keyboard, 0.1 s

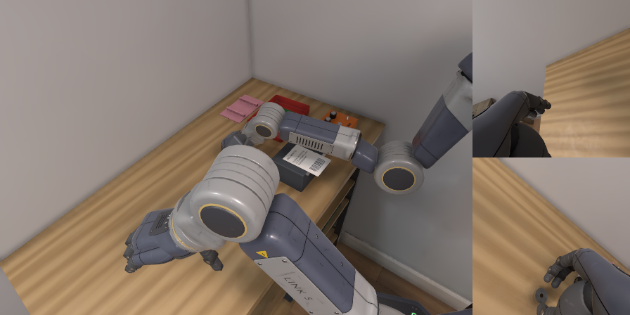R -56 653 620, 0 100 0, -76 0 65, 31, tips 15 24 125, 24 70 125, 6 70 126, -10 41 66, -21 40 59. L -123 420 211, 0 100 0, 96 0 -27, 96, tips 15 12 123, 21 -106 124, 4 -106 125, -13 -107 122, -28 -104 102. Base. Camera 697, -6 71 70, 100 9 0

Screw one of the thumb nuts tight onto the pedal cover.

R> f6 x1
